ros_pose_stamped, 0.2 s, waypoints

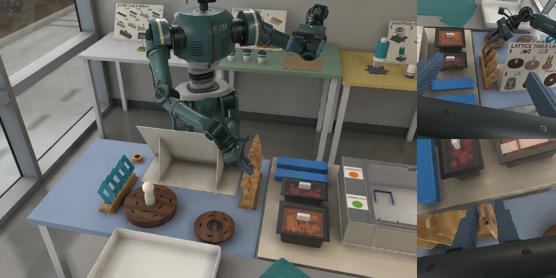R 661 -7 189, 29 58 -76, 87 -49 -4, 23. L 410 298 520, 61 -61 -51, -71 -70 0, 110. Base. Camera 1662 -443 1055, -80 22 -56, 28 96 -2
right_pose: {position: {x: 0.6607, y: -0.0073, z: 0.1890}, orientation: {x: -0.815, y: -0.466, z: -0.287, w: 0.189}}
right_gripper: {position: 0.0226}
left_pose: {position: {x: 0.4104, y: 0.2977, z: 0.5205}, orientation: {x: 0.801, y: -0.334, z: 0.459, w: 0.190}}
left_gripper: {position: 0.1100}
base: {forward: 0.0000, left: 0.0000, turn_left: 0.000}

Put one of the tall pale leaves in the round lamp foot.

right_pose: {position: {x: 0.6607, y: -0.0069, z: 0.1834}, orientation: {x: -0.816, y: -0.466, z: -0.287, w: 0.188}}
left_pose: {position: {x: 0.4105, y: 0.2979, z: 0.5203}, orientation: {x: 0.801, y: -0.334, z: 0.459, w: 0.191}}
